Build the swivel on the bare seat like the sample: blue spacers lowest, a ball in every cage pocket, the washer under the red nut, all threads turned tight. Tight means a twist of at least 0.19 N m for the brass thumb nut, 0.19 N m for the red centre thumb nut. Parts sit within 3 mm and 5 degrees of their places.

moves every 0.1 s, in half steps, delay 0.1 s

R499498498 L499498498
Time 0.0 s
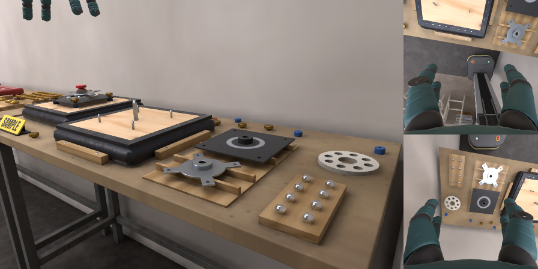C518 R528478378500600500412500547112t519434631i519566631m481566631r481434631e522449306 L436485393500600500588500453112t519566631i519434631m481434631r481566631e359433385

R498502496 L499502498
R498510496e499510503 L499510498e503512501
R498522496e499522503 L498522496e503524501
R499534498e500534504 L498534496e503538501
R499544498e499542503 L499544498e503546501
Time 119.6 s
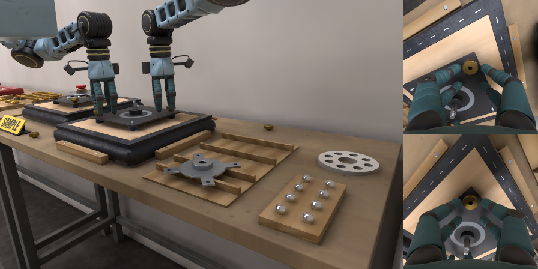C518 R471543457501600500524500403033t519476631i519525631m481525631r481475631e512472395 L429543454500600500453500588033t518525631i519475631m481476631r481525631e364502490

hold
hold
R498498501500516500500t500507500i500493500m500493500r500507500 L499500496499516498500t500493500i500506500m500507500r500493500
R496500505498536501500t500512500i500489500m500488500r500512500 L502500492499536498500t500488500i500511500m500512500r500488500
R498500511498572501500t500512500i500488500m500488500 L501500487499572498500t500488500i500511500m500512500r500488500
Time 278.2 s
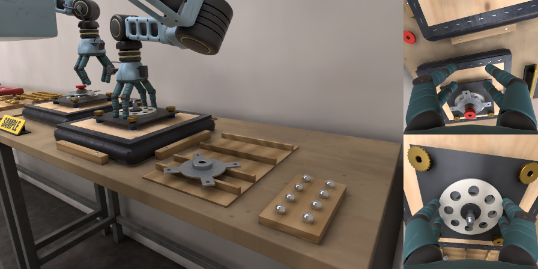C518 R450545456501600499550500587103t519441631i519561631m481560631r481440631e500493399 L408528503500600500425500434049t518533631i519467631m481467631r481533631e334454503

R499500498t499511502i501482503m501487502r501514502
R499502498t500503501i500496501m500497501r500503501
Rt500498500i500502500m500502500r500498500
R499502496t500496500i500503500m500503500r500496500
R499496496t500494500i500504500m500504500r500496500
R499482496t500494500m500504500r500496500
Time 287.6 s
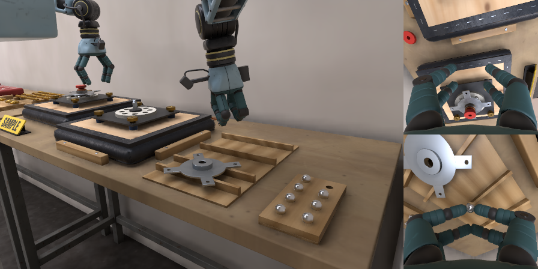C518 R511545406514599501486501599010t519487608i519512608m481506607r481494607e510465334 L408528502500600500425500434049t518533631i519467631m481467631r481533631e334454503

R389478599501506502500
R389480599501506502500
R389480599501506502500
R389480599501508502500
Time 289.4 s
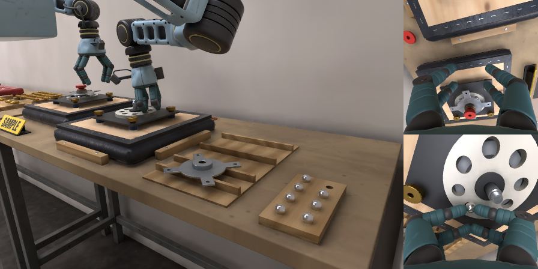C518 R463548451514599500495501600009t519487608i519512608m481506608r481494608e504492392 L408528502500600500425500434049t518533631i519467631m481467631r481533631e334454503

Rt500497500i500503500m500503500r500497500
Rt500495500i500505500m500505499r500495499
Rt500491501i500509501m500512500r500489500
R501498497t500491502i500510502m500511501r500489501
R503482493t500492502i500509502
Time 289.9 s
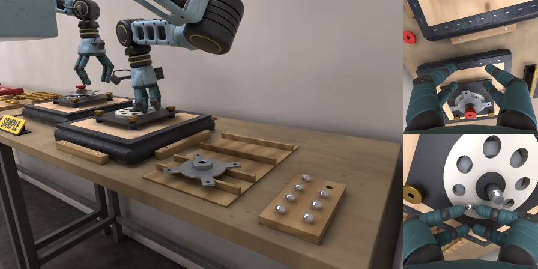C518 R463548451514599500495501600017t519482607i519516607m481511608r481489608e505492392 L408528502500600500425500434049t518533631i519467631m481467631r481533631e334454503

R510466486t500494502i500508502
R536458461503496501500t500501501i500500501
R565464433501492502500t500505500i500497500
R589482407500484500500
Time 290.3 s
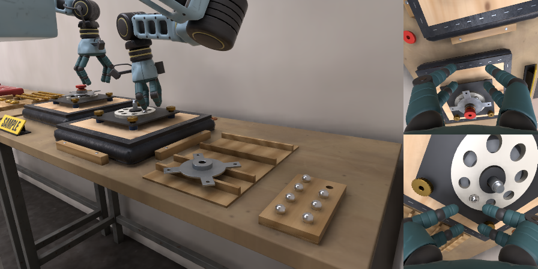C518 R465543448514599501494500600033t519475609i519524609m481519609r481481609e507490389 L408528503500600500425500434049t518533631i519467631m481467631r481533631e333454503

R600496394499478498500i500497500
R603506389499472498500
R605510388497470499500
R604514387497468499500
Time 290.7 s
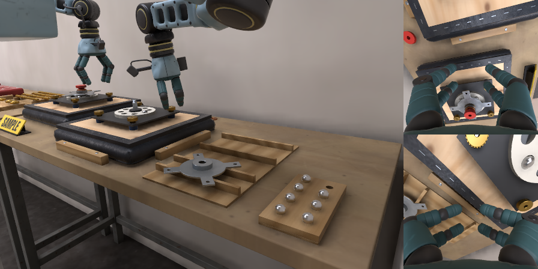C518 R483541431514599503481499598024t519480609i519520609m481519609r481481609e515482364 L408528502500600500425500434049t518533631i519467631m481467631r481533631e333454502

R603514389500470500500
R603512389500470500500
R603512389499470498500
R603512389499470498500
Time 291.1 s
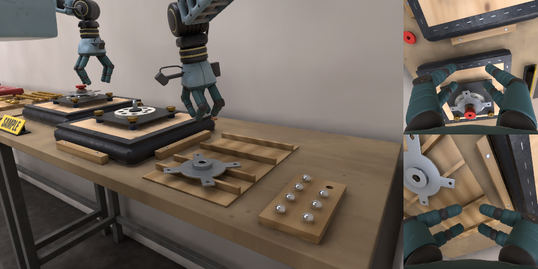C518 R502544411512599506462499593024t519480609i519520609m481519609r481481609e511466336 L408528502500600500425500434049t518533631i519467631m481467631r481533631e333454503

R603512389499470498500
R605512391499468498500e451448444
R605514391499468498500
R605520395499472498500
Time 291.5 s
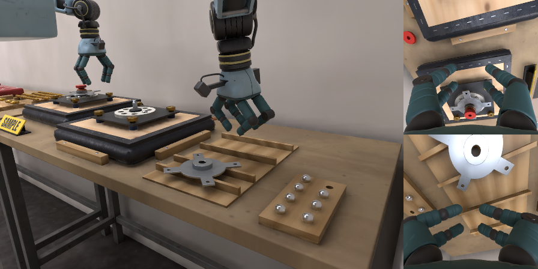C518 R521546391511599508445499584024t519480609i519520609m481519609r481481609e502453322 L408528502500600500425500434049t518533631i519467631m481467631r481533631e334454503

R605526403499476498500
R595538430499484498500
R578548458499490498500
R551548486
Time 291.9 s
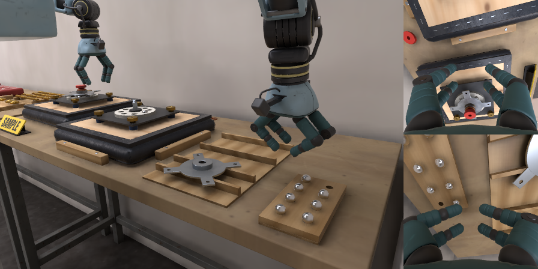C518 R540551373510599510433499574024t519480609i519520609m481519609r481481609e499450319 L408528502500600500425500434049t518533631i519467631m481467631r481533631e334454503

R529540504
R508524509
hold
R497500502
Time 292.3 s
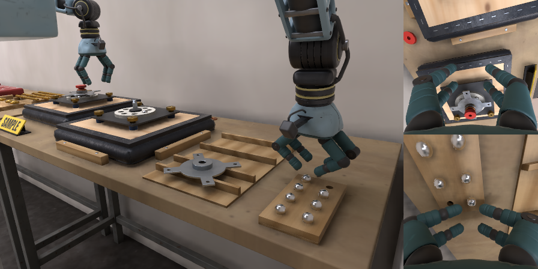C518 R548559372510599510432499573024t519480609i519520609m481519609r481481609e503455323 L408528502500600500425500434049t518533631i519467631m481467631r481533631e334454503

hold
hold
hold
hold
hold
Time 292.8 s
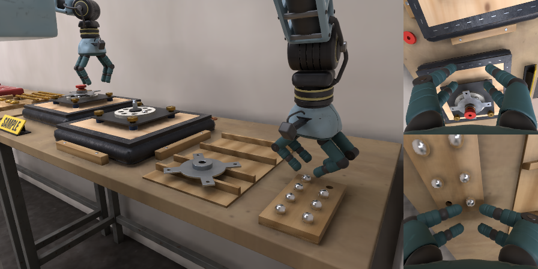C518 R548559373510599510432500573024t519480609i519520609m481519609r481481609e503455323 L408528502500600500425500434049t518533631i519467631m481467631r481533631e334454503

R497512499
R498524501
R498526501
R498518501
hold
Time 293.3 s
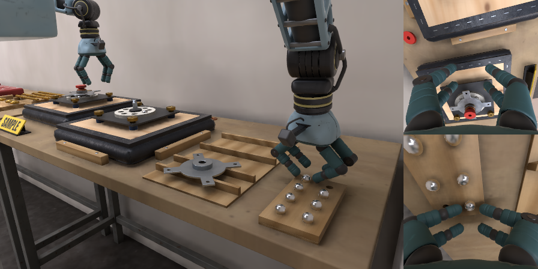C518 R548563373510599510432500573024t519480609i519520609m481519609r481481609e504457324 L408528502500600500425500434049t518533631i519467631m481467631r481533631e334454503

R497504499
hold
hold
R499502498t500504500i500496500m500495500r500505500
R499500498
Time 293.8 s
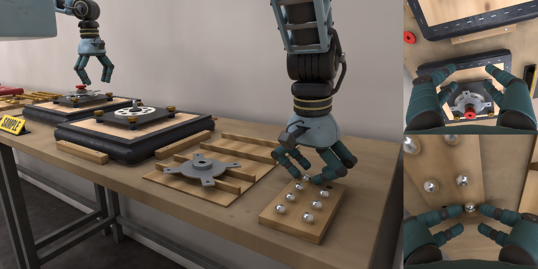C518 R548563373510599509432500573022t519481608i519519608m481519609r481481609e505457325 L408528502500600500425500434049t518533631i519467631m481467631r481533631e334454503

Rt500504501i500496501
R497500499t500504501i500496501m500495500r500505500
Rt500504501i500496501m500495500r500505500
R497502499t500505500i500496500m500495500r500505500
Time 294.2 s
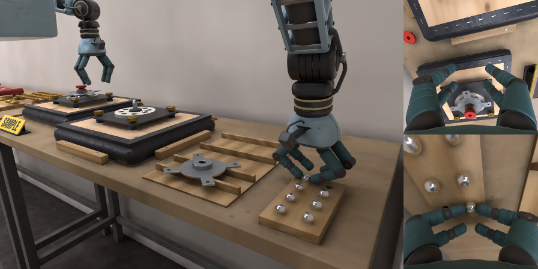C518 R548563373510599509432500573012t519486609i519514609m481513609r481487609e505457325 L408528502500600500425500434049t518533631i519467631m481467631r481533631e334454503

Rt500499500i500501500m500495500r500505500
Ri500501500m500495500r500505500
Rm500495500r500505500
Rm500497500r500503500
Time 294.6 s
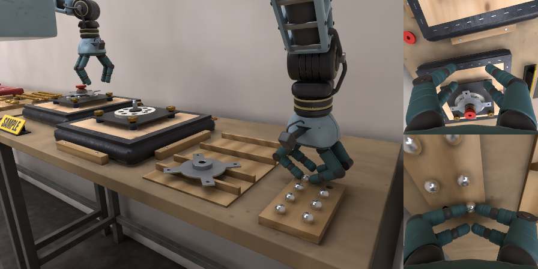C518 R548563373510599509432500573012t519486608i519514608m481508609r481492609e505457325 L408528502500600500425500434049t518533631i519467631m481467631r481533631e334454503

Rt500502499i500498499m500499498r500501498
R497500499t500504498i500495497m500497496r500503496
R497496499t500505498i500493497m500495495r500505495
R497486499i500493497
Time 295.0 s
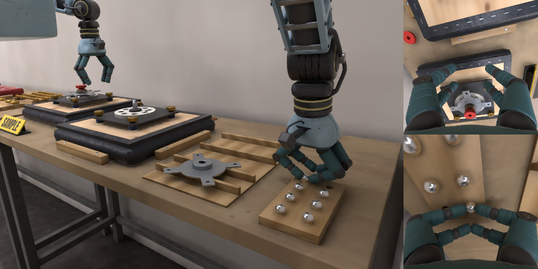C518 R548563373510599509432500573011t519487608i519514608m481506608r481494608e505457325 L408528502500600500425500434049t518533631i519467631m481467631r481533631e334454503

R492470503m500495497r500505497
R484456511t500504498
R454448532500508500500
R425448557500518500500i500493496
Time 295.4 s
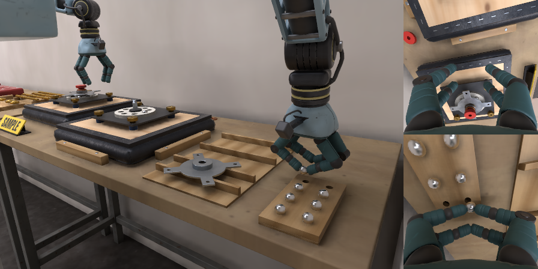C518 R546558374510599509432500573010t519487608i519513608m481506607r481494607e503455323 L408528502500600500425500434049t518533631i519467631m481467631r481533631e334454503

R400454577500530500500
R386462589500542500500
R380468593503550501500
R378474591503552501500
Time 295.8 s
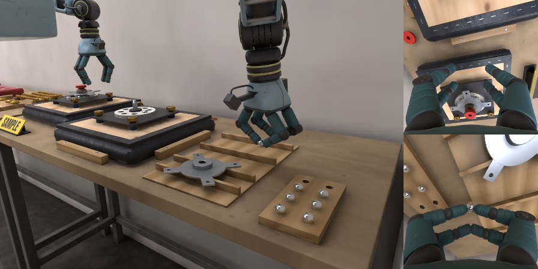C518 R528550388512599507448501585009t519487608i519513608m481506607r481494607e502453322 L408528502500600500425500434049t518533631i519467631m481467631r481533631e334454503

R378474591501554502500
R378476591501554502500
R378476594501554502500
R378476594500554500500e545582617
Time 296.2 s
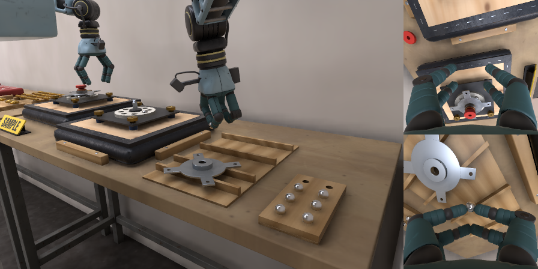C518 R506545405514599503479500598009t519487608i519513608m481506607r481494607e509462331 L408528502500600500425500434049t518533631i519467631m481467631r481533631e334454503

R378476592500554500500e535580639
R378474592502554499500e520578652
R378476592503554501500e501574660
R377476593501554502500
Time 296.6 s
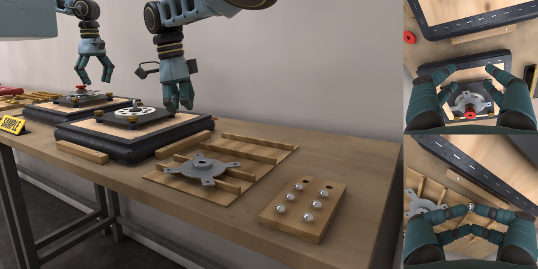C518 R484541422515599498513500599009t519487608i519513608m481506607r481494607e515477354 L408528502500600500425500434049t518533631i519467631m481467631r481533631e334454503

R378482592501548502500
R381492588501540502500e452536655
R403518570503526501500e453522618
R429542549503514501500e459518577
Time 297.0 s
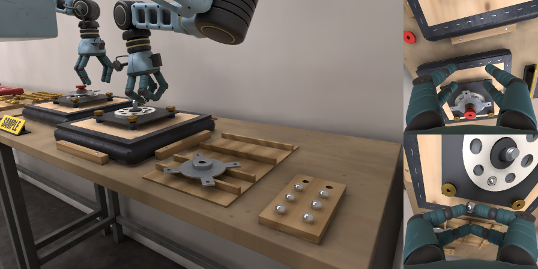C518 R463539439514599494541500591009t519487608i519513608m481506607r481494607e510488384 L408528503500600500425500434049t518533631i519467631m481467631r481533631e334454503

R462552526
R486548507
R499530498
hold
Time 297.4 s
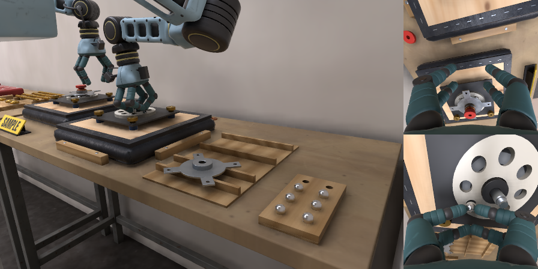C518 R456547444513599494545500589009t519487608i519513608m481506607r481494607e504492395 L408528502500600500425500434049t518533631i519467631m481467631r481533631e334454503

R501504497
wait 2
R503502498t500502499i500497498m500497498r500503498
R506502498498500501500t500500501i500500501m500501500r500501500
Rt500498500i500502500m500502500r500498500
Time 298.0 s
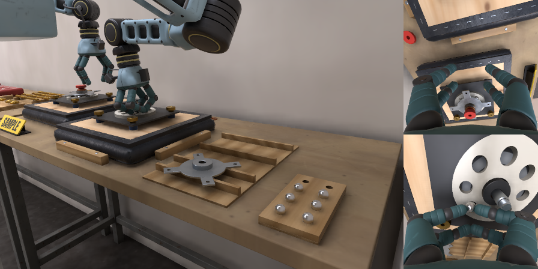C518 R456548444513599494545499589009t519487608i519513608m481506607r481494607e504492394 L408528502500600500425500434049t518533631i519467631m481467631r481533631e334454503

Rt500496500i500504500m500504500r500496500
R503502498t500492500i500508500m500511500r500488500
R502498496t500491501i500509501m500511501r500489501
R504482495t500491501i500510501r500491501
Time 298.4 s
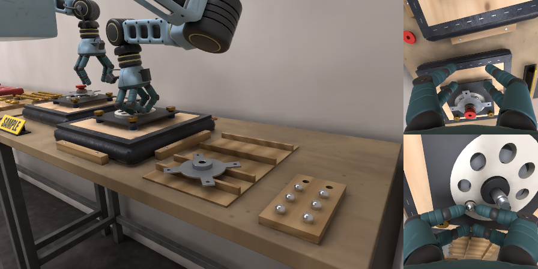C518 R457548444512599494545500589015t519484608i519515608m481510608r481490608e504492393 L408528502500600500425500434049t518533631i519467631m481467631r481533631e334454503

R511466488t500493501i500508501m500505501r500495501
R535458463500498500500t500501500i500500501
R564464434500494500500t500504500i500496500
R588480410499490498500t500505500
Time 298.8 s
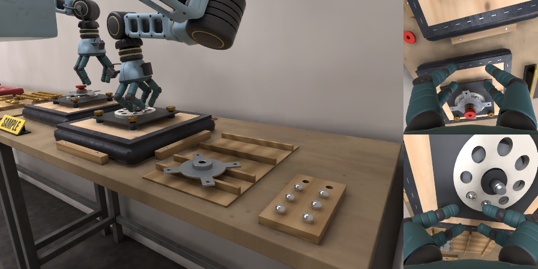C518 R459543442512599494544500590033t519476609i519524609m481519609r481481609e506490391 L408528503500600500425500434049t518533631i519467631m481467631r481533631e333454503

R599494397499486498500
R605504391499482498500
R605510391500480500500
R606512390497480499500
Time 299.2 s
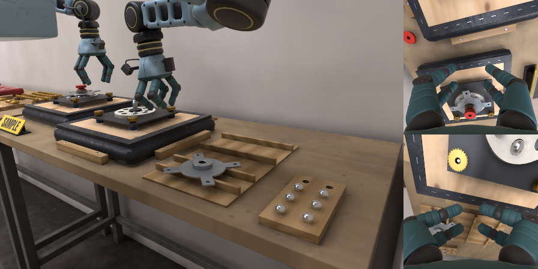C518 R476541425513599495537500593023t519480609i519520609m481519609r481481609e515482366 L408528502500600500425500434049t518533631i519467631m481467631r481533631e333454502

R606512393499480498500
R606510393499480498500
R604510394499480498500
R603510392499480498500
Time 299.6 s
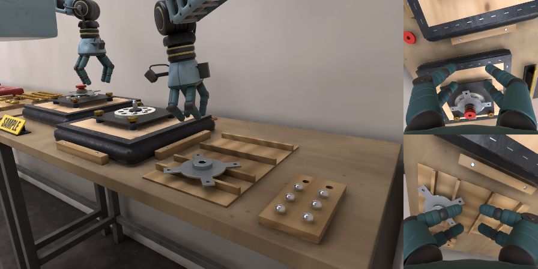C518 R496543405513599497525500597023t519480609i519520609m481519609r481481609e512467337 L408528502500600500425500434049t518533631i519467631m481467631r481533631e333454503

R603512392499480498500
R605512391499480498500e439438430
R605512391499480498500
R603512392500480500500
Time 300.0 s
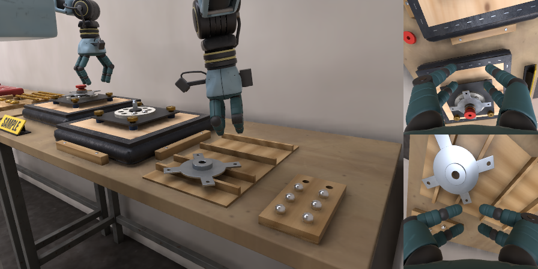C518 R517546383514599499510500599023t519480609i519520609m481519609r481481609e498451318 L408528502500600500425500434049t518533631i519467631m481467631r481533631e334454503

R603514392500480500500
R604518397499482498500
R602526405499484498500
R592536426499488498500
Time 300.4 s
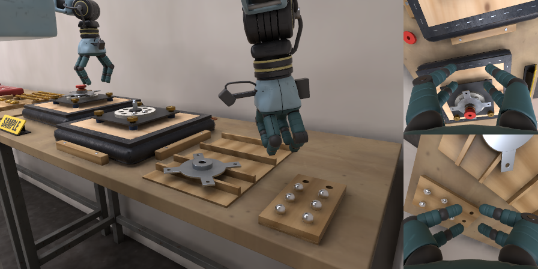C518 R534549366513599500500500600023t519480609i519520609m481519609r481481609e494446315 L408528502500600500425500434049t518533631i519467631m481467631r481533631e334454503

R577546449
R554546472
R533538492
R514522500
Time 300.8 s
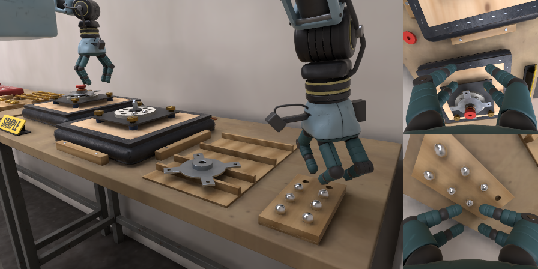C518 R550557355513599501495500600023t519480609i519520609m481519609r481481609e499451319 L408528502500600500425500434049t518533631i519467631m481467631r481533631e334454503

hold
hold
hold
hold
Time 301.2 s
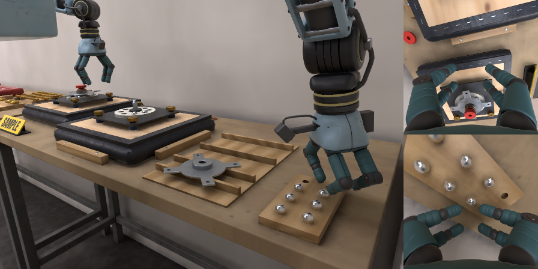C518 R552559355514599501495500600023t519480609i519520609m481519609r481481609e500452320 L408528502500600500425500434049t518533631i519467631m481467631r481533631e334454503

hold
hold
R496512501
R494524502
R496526501
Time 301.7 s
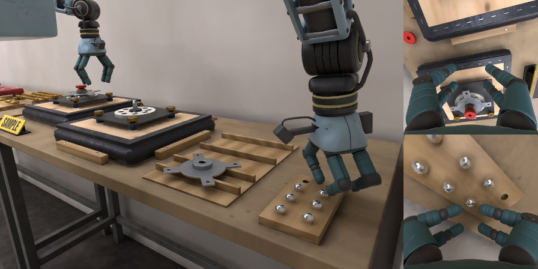C518 R551560355514599501495500600023t519480609i519520609m481519609r481481609e500452320 L408528502500600500425500434049t518533631i519467631m481467631r481533631e334454503

R498518501
R497510499
R497504499
hold
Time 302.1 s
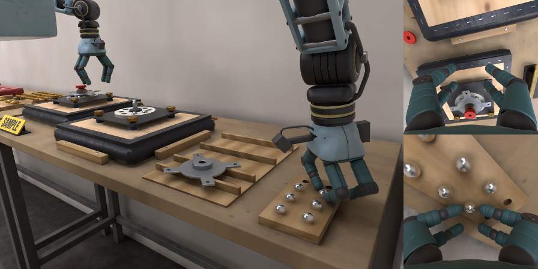C518 R551563356514599501495500600022t519481608i519519608m481519609r481481609e502454321 L408528502500600500425500434049t518533631i519467631m481467631r481533631e334454503

Rt500499501i500501501
Ri500501502
Rt500504501i500496501m500495500r500505500
R497502499501498497500
R497500499i500496501m500495500r500505500
Rt500504501i500496501m500495500r500505500
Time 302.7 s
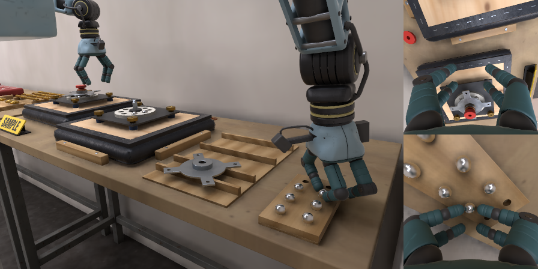C518 R551563356514599501494500600016t519484608i519516608m481516609r481484609e502454321 L408528502500600500425500434049t518533631i519467631m481467631r481533631e334454503

R499502498t500499501i500496501m500495500r500505500
Ri500496500m500495500r500505500
Ri500501500m500495500r500505500
R499504498m500495500r500505500
